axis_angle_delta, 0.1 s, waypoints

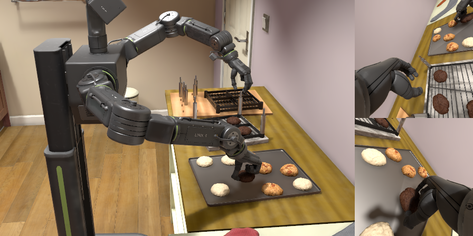R 536 -314 897, 0 0 -100, 88 48 0, 34, tips 13 7 94, 12 70 94, 5 37 55, -8 34 50, -18 34 45. L 577 106 1046, 1 0 -100, -82 58 -1, 26, tips 13 -20 104, 20 -58 105, 5 -59 105, -8 -34 55, -18 -33 49. Camera 319 -1362 1551, 0 92 -39, 100 -1 -1

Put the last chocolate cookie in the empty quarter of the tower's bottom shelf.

right position: -0.5 4.0 1.1; rotation: 0.04 0.03 1.00 2.8; gripper: 2.0; thumb: 0.0 0.4 0.0; index: 0.0 -0.4 0.0; middle: 0.0 0.0 0.0; ring: 0.0 0.0 0.0; little: 0.0 0.0 0.0
left position: -2.8 3.6 -0.5; rotation: 0.09 0.28 -0.95 1.8; gripper: 2.6; thumb: -0.1 0.0 0.0; index: 0.0 0.0 0.0; middle: 0.0 0.0 0.0; ring: 0.0 0.0 0.0; little: 0.0 0.0 0.1
